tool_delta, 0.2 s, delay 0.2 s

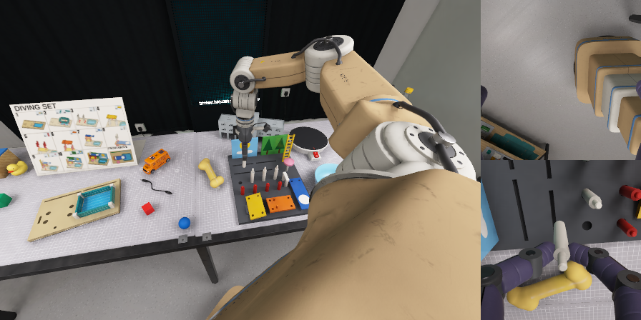R 16 493 520, 0 100 0, 4 0 -100, 6, tips 0 -11 144, 0 12 145. L -522 247 -107, 0 100 0, 64 0 77, 126, tips 0 75 146, 0 -74 147. Base. Head -50 45. Camera 1382, 0 71 71, 100 0 0

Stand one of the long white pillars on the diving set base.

R501500500500500500494t500530482i500458468 L499501499500500500500 B506502508 E501500
